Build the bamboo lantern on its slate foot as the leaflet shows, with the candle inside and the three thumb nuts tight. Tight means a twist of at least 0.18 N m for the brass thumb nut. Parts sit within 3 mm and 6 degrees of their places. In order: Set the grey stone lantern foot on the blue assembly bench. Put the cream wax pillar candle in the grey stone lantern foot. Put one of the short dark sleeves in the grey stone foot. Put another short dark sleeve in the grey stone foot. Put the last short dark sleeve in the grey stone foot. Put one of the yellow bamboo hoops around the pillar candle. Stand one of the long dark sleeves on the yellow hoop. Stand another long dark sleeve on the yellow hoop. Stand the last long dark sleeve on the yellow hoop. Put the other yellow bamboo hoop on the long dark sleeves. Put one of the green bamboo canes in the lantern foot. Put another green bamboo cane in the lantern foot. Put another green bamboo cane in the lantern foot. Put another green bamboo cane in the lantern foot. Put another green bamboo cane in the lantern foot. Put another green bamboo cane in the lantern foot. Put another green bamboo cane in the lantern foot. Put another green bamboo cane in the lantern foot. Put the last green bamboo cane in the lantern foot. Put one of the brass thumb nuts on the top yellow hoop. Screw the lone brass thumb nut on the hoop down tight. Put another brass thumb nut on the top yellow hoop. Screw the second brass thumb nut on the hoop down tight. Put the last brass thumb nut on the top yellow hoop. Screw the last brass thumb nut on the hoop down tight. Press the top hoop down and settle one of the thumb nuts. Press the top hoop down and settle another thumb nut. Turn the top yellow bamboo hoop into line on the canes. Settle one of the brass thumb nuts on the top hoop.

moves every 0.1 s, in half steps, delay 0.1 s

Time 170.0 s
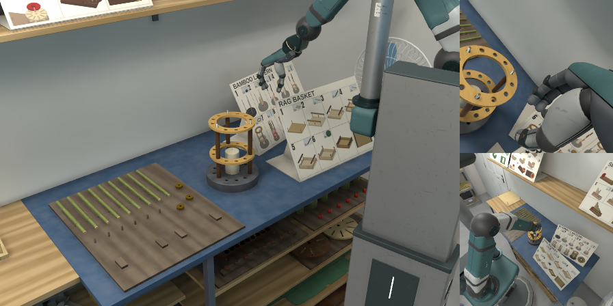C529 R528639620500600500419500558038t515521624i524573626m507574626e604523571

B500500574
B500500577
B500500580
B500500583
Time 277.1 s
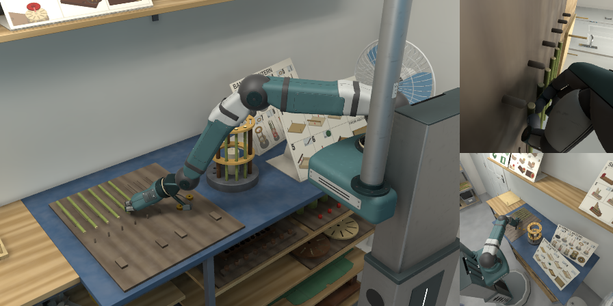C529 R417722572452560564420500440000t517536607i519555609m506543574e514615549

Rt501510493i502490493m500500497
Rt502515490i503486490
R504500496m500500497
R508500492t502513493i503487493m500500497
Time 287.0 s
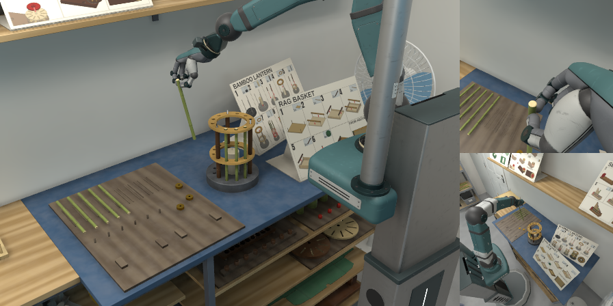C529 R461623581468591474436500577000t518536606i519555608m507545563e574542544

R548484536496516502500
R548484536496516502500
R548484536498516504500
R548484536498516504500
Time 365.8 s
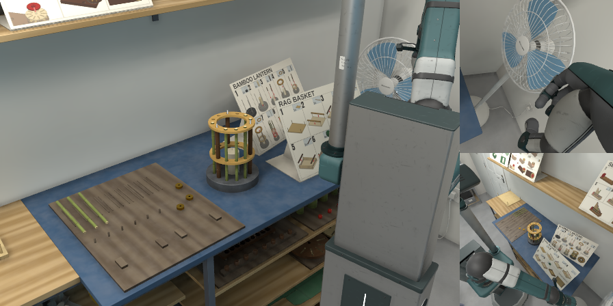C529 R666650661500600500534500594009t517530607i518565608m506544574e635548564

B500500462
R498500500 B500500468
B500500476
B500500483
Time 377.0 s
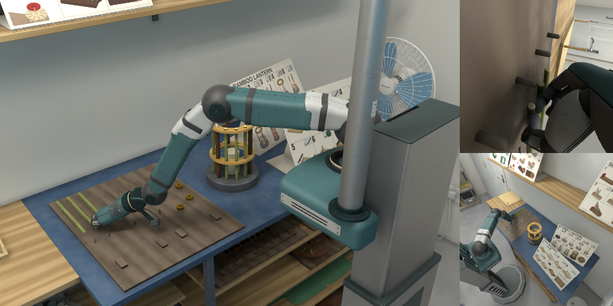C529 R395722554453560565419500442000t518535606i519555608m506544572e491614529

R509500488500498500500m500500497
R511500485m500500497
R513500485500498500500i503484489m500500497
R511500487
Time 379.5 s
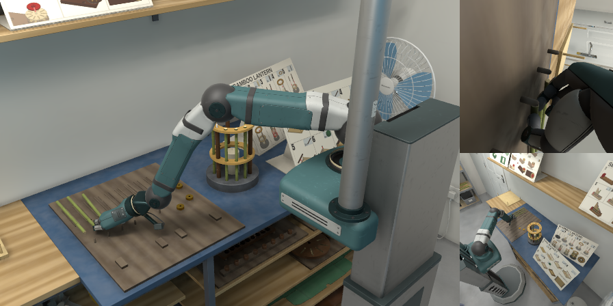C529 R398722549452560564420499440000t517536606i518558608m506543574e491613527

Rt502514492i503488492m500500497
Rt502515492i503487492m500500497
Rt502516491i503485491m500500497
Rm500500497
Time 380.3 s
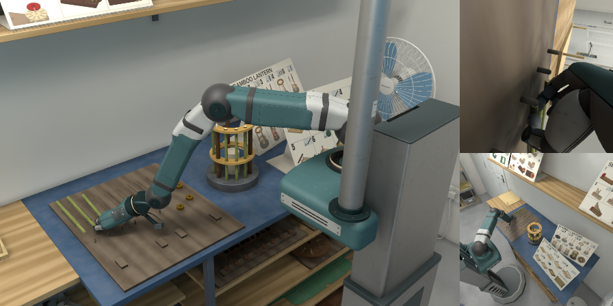C529 R398722549452560564420499440000t518536606i519556608m507544568e491613527

hold
R500502502500500498500m500500497
R500494500498500496500
R498482498494502494500
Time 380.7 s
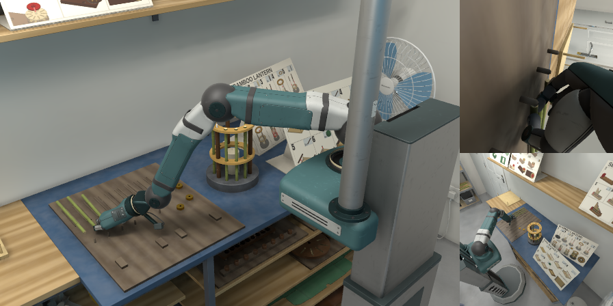C529 R398722549452561564420500440000t518536606i519556608m507544564e491613527

R494472494490504492500t502514491i502486491m500501499
R490464492486506491500t501510494i501490494m500501499
R488460491481510489500t501507496i501493496m500501499
R485454489479512487500i501493496m500501499
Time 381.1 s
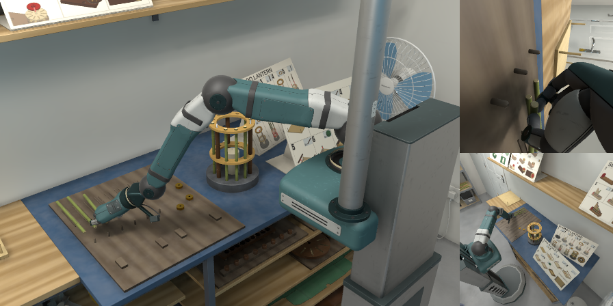C529 R397717548459569560418500443000t518536606i518556608m507544563e492607527

R483448485475514485500
R481444483473516483500
R481444481471518485500t501508496i502492496
R481446479471520485500t501507496i502493496
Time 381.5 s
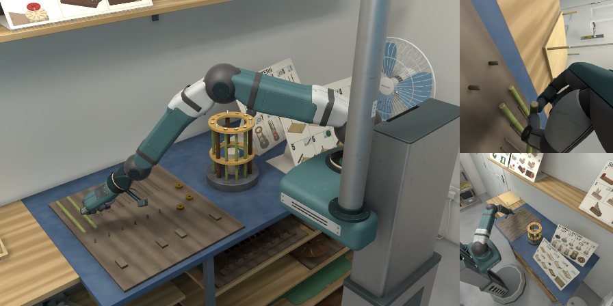C529 R393706544473582550412500453000t518536606i519556608m507545562e493600526

R481448477471522487500i501493496
R483450477471524489500
R487456479474526491500
R489458482474526493500
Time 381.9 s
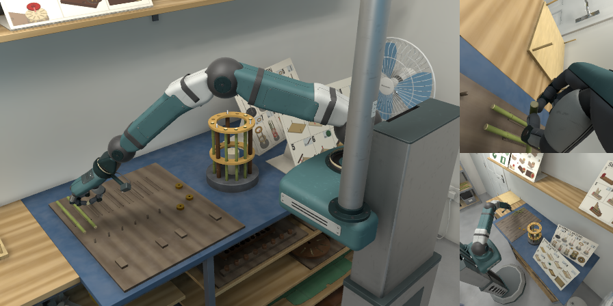C529 R390696539488593535405500468000t518536606i519556608m507545562e495595524

R493462486476526495500
R500464490476528495500
R506466494476528497500
R512466497478528497500
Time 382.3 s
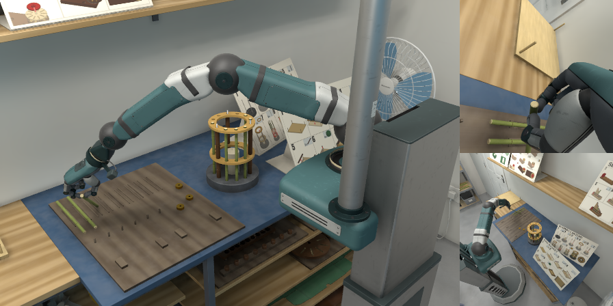C529 R390688536497598519401499488000t518536606i519556608m507545562e495593523

R518466503478530499500
R522466507478530501500
R524464509478530503500
R526462507478530503500
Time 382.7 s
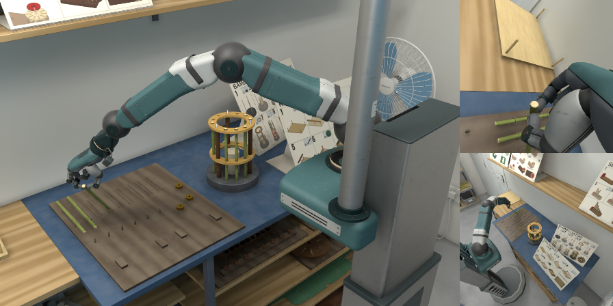C529 R394681536499600503401499510000t518536606i519556608m507545562e499586524

R528456507480530503500
R528450509480530505500
R528448509480528507500t500508496
R526450509482526507500t500507496
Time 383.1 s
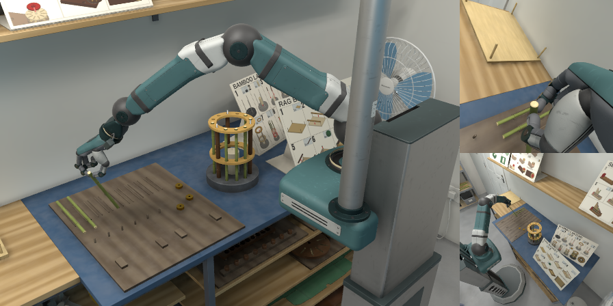C529 R399671536495599488405499533000t518536606i519556608m507545562e504576525

R522456507484522505500
R518464505486520505500
R516472503488516505500
R512476503490512502500
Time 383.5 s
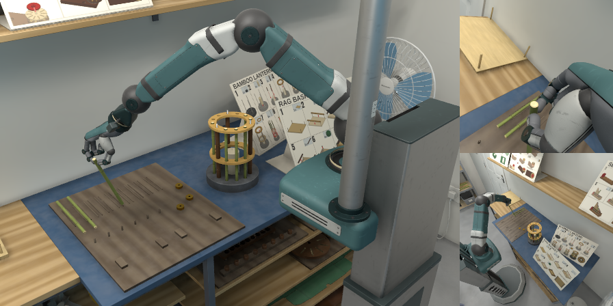C529 R404663537487597478412499548000t518536606i519556608m507545562e511567525

R508484504494508500500
R506490502496506500500
R504496502
hold
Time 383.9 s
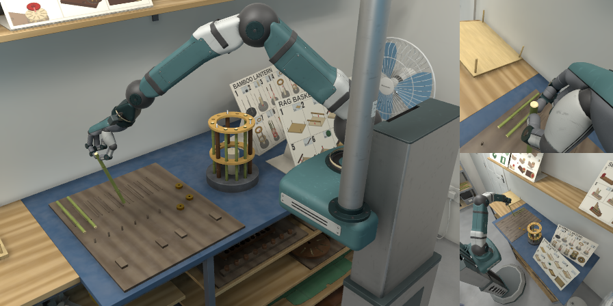C529 R405659538485596475415501553000t518536606i519556608m507545562e514564525

hold
hold
R500494500
R500488500
R502480500
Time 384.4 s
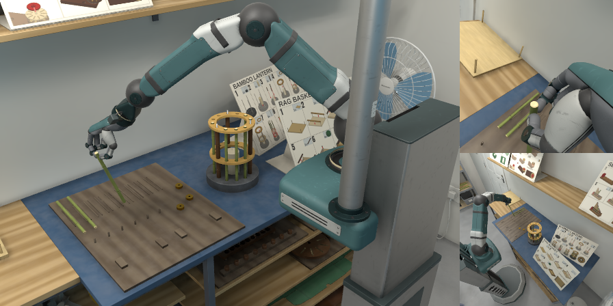C529 R405659538485596475415501553000t518536606i519556608m507545562e514564525

R502472502
R504464506500502502500
R508458510
R515454513500504500500
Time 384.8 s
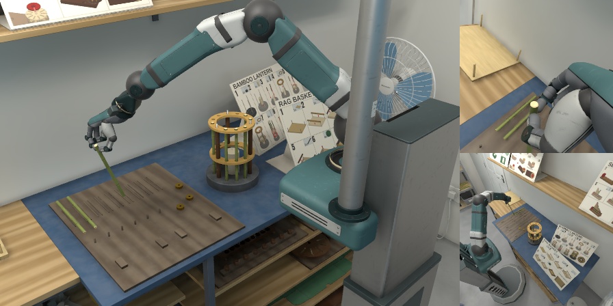C529 R406652538484596475416500554000t518536606i519556608m507545562e516562524

R521456519498506500500
R527460525498508502500
R531466529498508502500
R536472534498510502500
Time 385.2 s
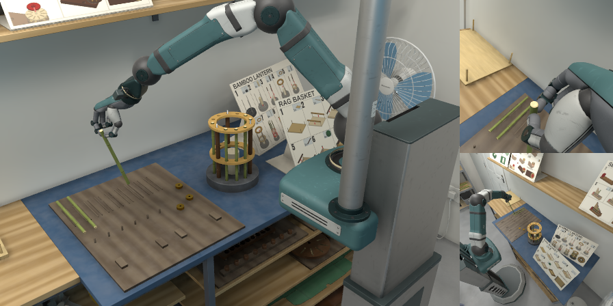C529 R411643543482595475418499557000t518536606i519556608m507545562e522556525

R540478540498512502500
R542480542498512502500
R542482542496514502500
R542484542496514502500
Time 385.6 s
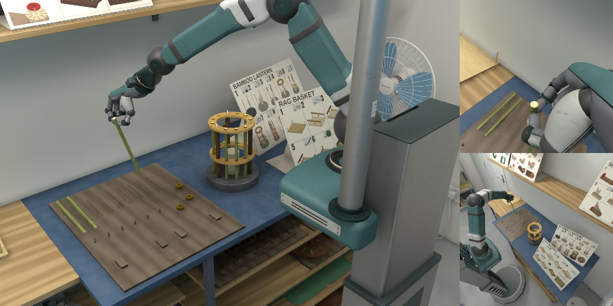C529 R419639551478594475423499564000t518536606i519556608m507545562e530551526

R544484542498512502500
R544482542498512502500
R544482544498514502500
R544482544498514502500
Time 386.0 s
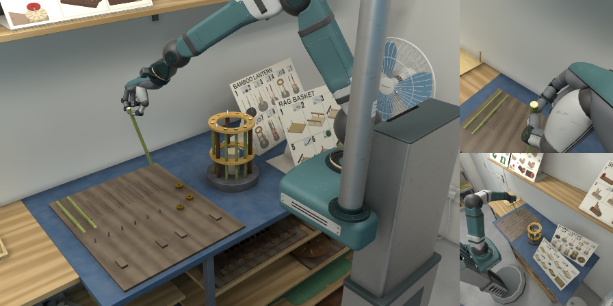C529 R428635559473593475430499572000t518536606i519556608m507545562e537548527

R544484542498514502500
R542482542498514502500
R542482542498514502500
R544482544498514502500
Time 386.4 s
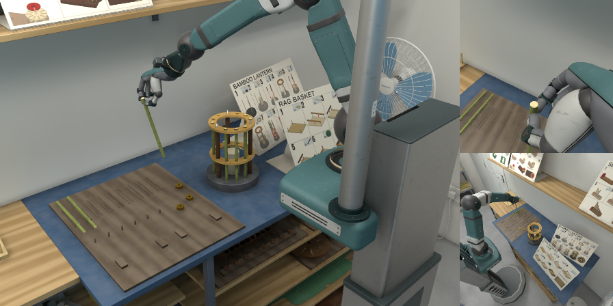C529 R436631568469592477438499578000t518536606i519556608m507545562e544545527

R544482544498514502500
R544484542498516502500
R544482544498516504500
R544484544498516502500
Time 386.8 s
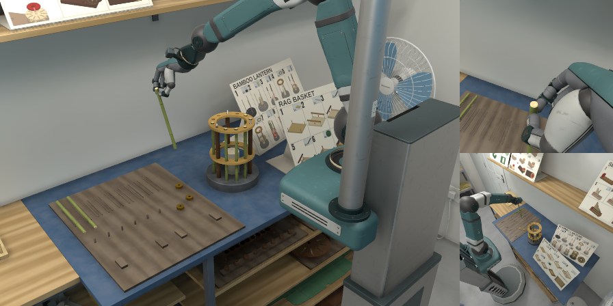C529 R445627577464591479447499585000t518536606i519556608m507545562e550542527

R544482542498514502500
R544482542498516502500
R544484542498516504500
R544484544498516504500
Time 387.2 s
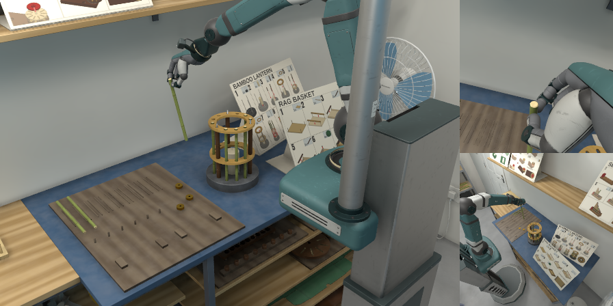C529 R454624586460590482457499590000t518536606i519556608m507545562e556541526

R546482544500516502500
R546482544500514502500
R544482542498516504500
R544484542498516504500
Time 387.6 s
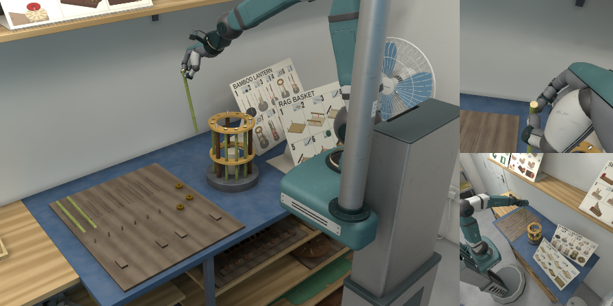C529 R463620594455588486468499595000t518536606i519556608m507545562e560540525

R544484542498516502500
R544484542498516502500
R544482542500516504500
R546482544500516504500
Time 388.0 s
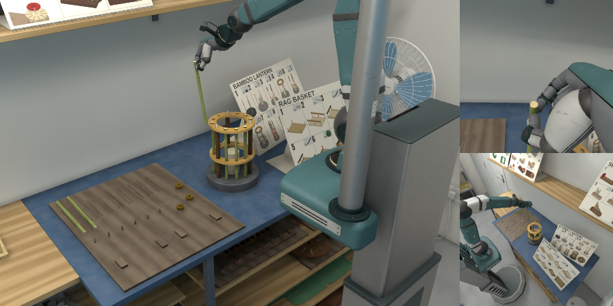C529 R472616603451587490479500598000t518536606i519556608m507545562e564539524

R546482542500516504500
R546484542500516504500
R544484542500516504500
R544484542498516502500
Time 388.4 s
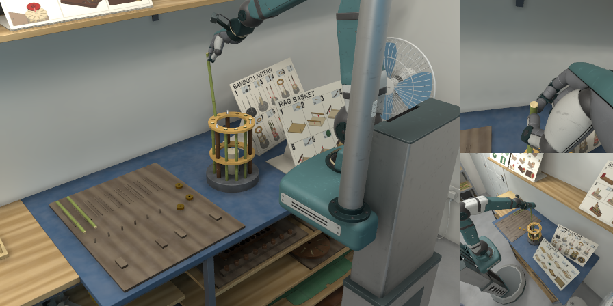C529 R480613612448585496491499600000t518536606i519556608m507545562e567538523

R546482544498516502500
R546482542500516504500
R546482542500516504500
R544484540500516504500
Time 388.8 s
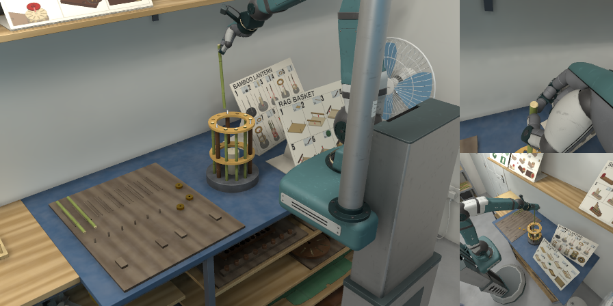C529 R489609621445584501502500600000t518536606i519556608m507545562e568538522

R542488540500514504500
R538494536500512502500
R533500530500510502500
R527508525500510502500
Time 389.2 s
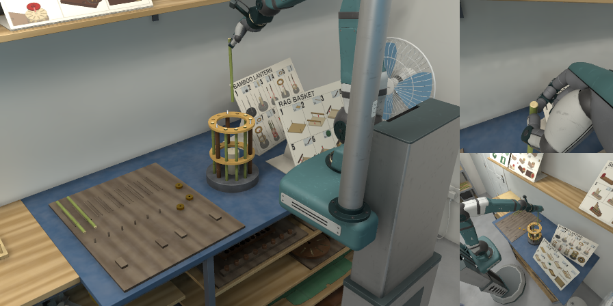C529 R497607628444582506512501599000t518536606i519556608m507545562e569538523

R523518519500508502500
R517526515
R513532511502504502500
R508530506
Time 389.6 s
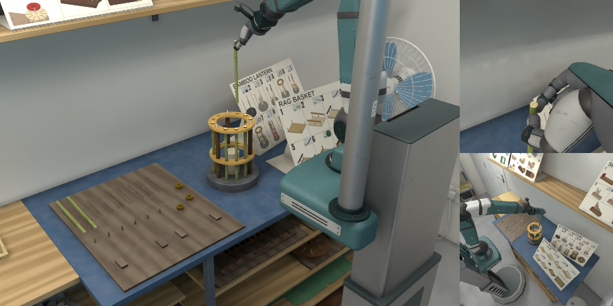C529 R501611632443582509517501599000t518536606i519556608m507545562e568539525

R504526502500502500500
R502518502
R502514502
hold
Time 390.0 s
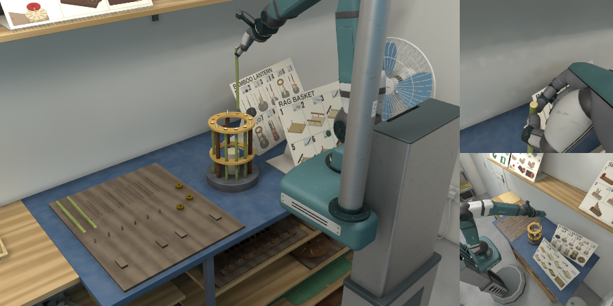C529 R502616633442581510518501598000t518536606i519556608m507545562e567539527

hold
hold
R500500500
R500502500502500502500
R500504500504500502500
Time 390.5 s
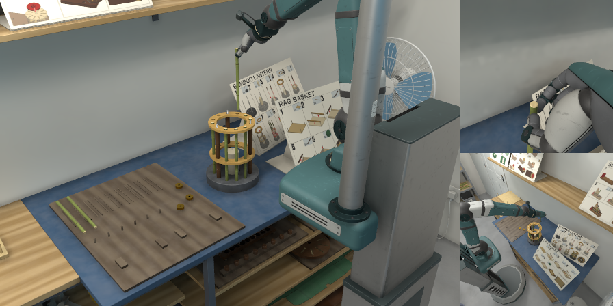C529 R502616633443581510518501598000t518536606i519556608m507545562e567539528

R500504502504500502500
R500506502
R500508502
hold
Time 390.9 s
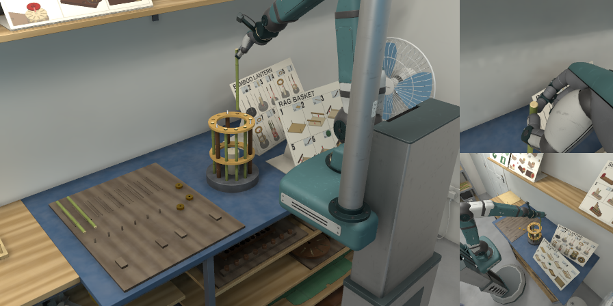C529 R502617633442580512518499598000t518536606i519556608m507545562e567539528

hold
hold
R500504500
R500508500
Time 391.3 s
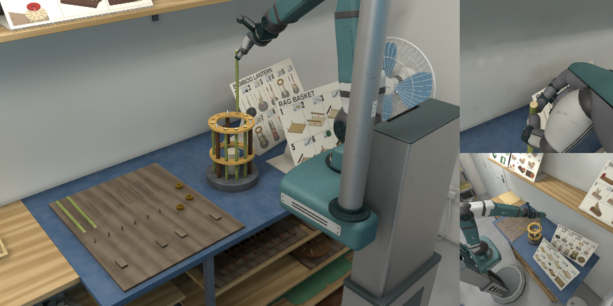C529 R502618633442580512518499598000t518536606i519556608m507545562e567539528

R500510500
R502510502
R502510502
R500510500
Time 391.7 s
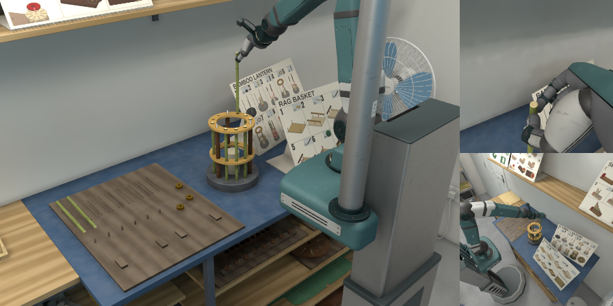C529 R502620634442580512518499598000t518536606i519556608m507545562e566539529

R500508500
R500506500t499507497
R500504500
hold
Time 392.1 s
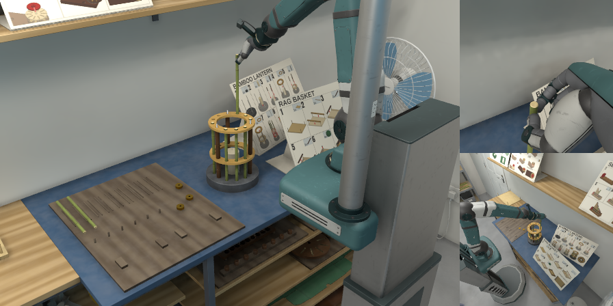C529 R502622633442580512518499598000t517536606i519556608m507545562e566540530

hold
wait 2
R500506500
R500512500
R500520500
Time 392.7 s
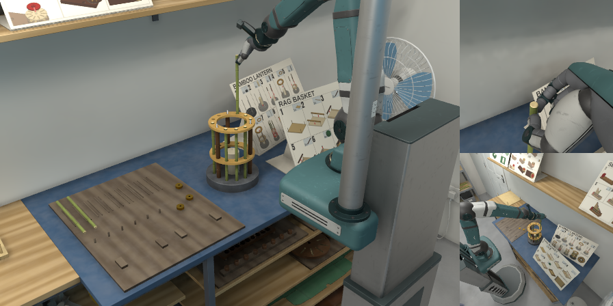C529 R502622633442580512518499598000t517536606i519556608m507545562e566540530

R502528500
R502536500
R502544502
R500550502
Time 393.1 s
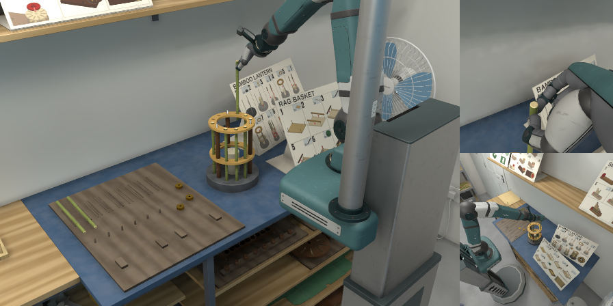C529 R502628633442580512518499598000t517536606i519556608m507545562e564540533

R500552500
R500548500
R502542500500502502500
R502536500
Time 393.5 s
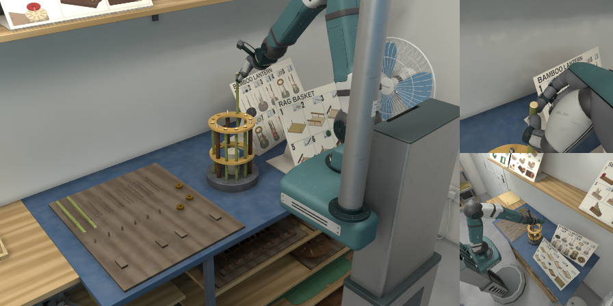C529 R502639633442580512518499598000t517536606i519556608m507545562e561542538

R502528500
R500520500
R500512502
hold
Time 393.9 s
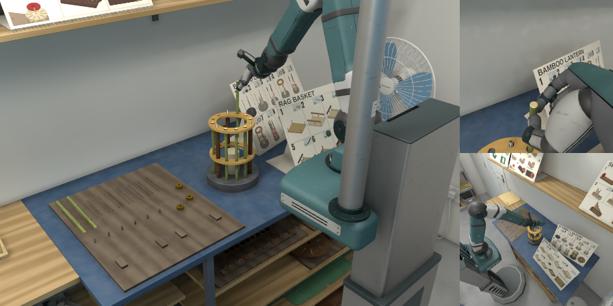C529 R502645633441580512519499598000t517536606i519556608m507545562e560544542

hold
R502500500
hold
hold
R500504500
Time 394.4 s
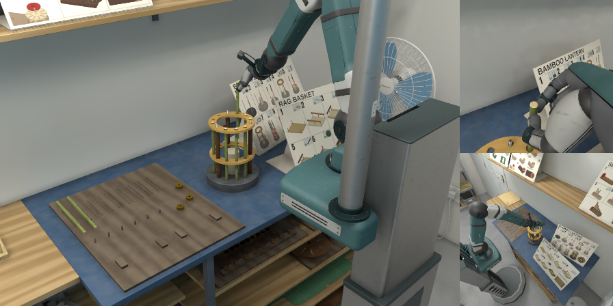C529 R502646634441580512519499598000t517536606i519556608m507545562e559544543

R500508498
R500512498500498498500
R500512500
R500512500
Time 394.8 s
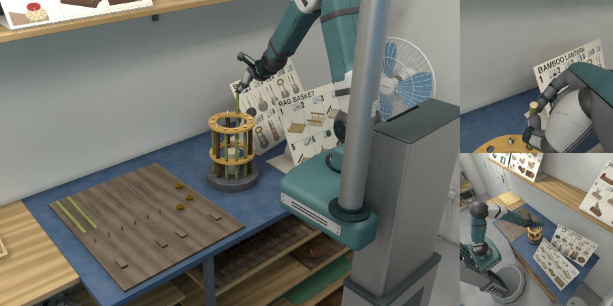C529 R502647633441580512518499598000t517536606i519556608m507545562e559545543

R500512500
R500512500
R500510500
R500510500t502506497
